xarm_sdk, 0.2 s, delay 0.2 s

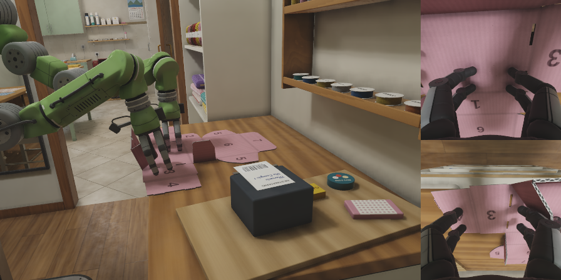R 556 -155 884, 23 1 -97, -5 100 0, 98, tips 18 -58 146, 18 56 147, -18 58 146, -18 -57 147. L 597 38 856, 2 0 -100, 0 100 0, 54, tips 19 37 145, 18 -33 144, -18 -36 145, -18 37 145. Base. Camera 580 -942 1193, 14 94 -32, 98 -16 -6
right.set_servo_cartesian([555.7, -155.2, 883.5, -179.8, 13.6, -177.2])
right.set_gripper_position(658)
right.move_thumb(18.1, -57.6, 146.4)
right.move_index(18.4, 56.0, 147.0)
right.move_middle(-18.4, 58.3, 146.4)
right.move_ring(-18.4, -57.3, 146.7)
left.set_servo_cartesian([597.4, 37.8, 855.8, -179.8, 1.1, -179.9])
left.set_gripper_position(362)
left.move_thumb(18.8, 36.8, 144.8)
left.move_index(18.4, -32.8, 144.4)
left.move_middle(-18.4, -36.4, 145.1)
left.move_ring(-18.4, 37.5, 144.9)
base.move(0.0, 0.0, 0.0)

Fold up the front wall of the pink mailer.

right.set_servo_cartesian([535.3, -122.4, 874.1, -180.1, 11.5, -177.2])
right.set_gripper_position(674)
right.move_thumb(18.1, -57.8, 146.4)
right.move_index(18.4, 58.6, 146.5)
right.move_middle(-18.4, 57.5, 146.4)
right.move_ring(-18.4, -57.6, 146.7)
left.set_servo_cartesian([590.7, 41.6, 832.0, -179.9, 0.1, -180.1])
left.set_gripper_position(509)
left.move_thumb(18.7, 45.9, 146.1)
left.move_index(18.4, -45.2, 146.8)
left.move_middle(-18.4, -44.7, 146.6)
left.move_ring(-18.4, 45.6, 146.1)
base.move(0.0, -0.1, 0.0)
